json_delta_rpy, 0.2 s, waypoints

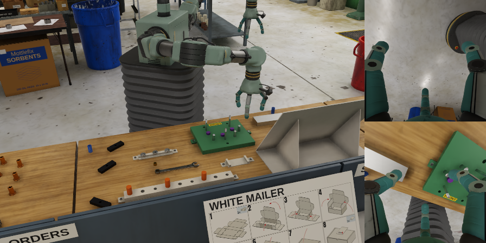R 514 -241 105, -1 0 -100, -86 -51 0, 99, tips 0 -58 146, 50 29 147, -50 29 146. L 375 476 234, 0 0 -100, 0 -100 0, 142, tips 0 82 147, 71 -41 147, -71 -41 147. Base. Camera 684 -1477 788, -31 80 -52, 94 35 -3

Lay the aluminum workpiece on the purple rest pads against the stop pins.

{"right": {"position": {"x": 14.7, "y": 10.3, "z": -4.2}, "rotation": {"roll": -0.3, "pitch": -0.3, "yaw": 12.0}, "thumb": {"thumb_x": 0.0, "thumb_y": -0.4, "thumb_z": -0.1}, "index": {"index_x": 0.9, "index_y": 0.6, "index_z": -0.1}, "middle": {"middle_x": 0.1, "middle_y": 0.0, "middle_z": -0.3}}, "left": {"position": {"x": 0.1, "y": -0.1, "z": 0.0}, "rotation": {"roll": 0.0, "pitch": 0.1, "yaw": 0.0}}, "base": {"forward": -0.1, "left": 0.1, "turn_left": 0.0}}
